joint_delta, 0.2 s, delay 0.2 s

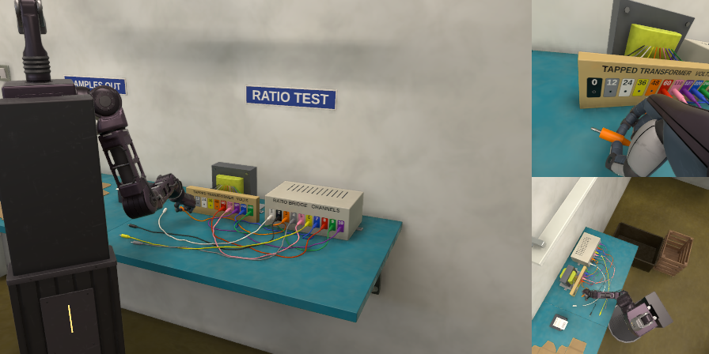R joints -16 10 32 99 -2 -52 71, 334 -449 40, 45 8 -89, 10 -99 -4, 3, tips 15 27 90, 16 47 92, 6 38 54, -8 35 48, -18 35 43. Torso joints 808. Base. Camera -1385 -18 724, 87 -40 -30, -42 -91 0

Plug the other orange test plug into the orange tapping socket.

R510471508506337444677497t500504499i501496498m500500500r500500500l500500500
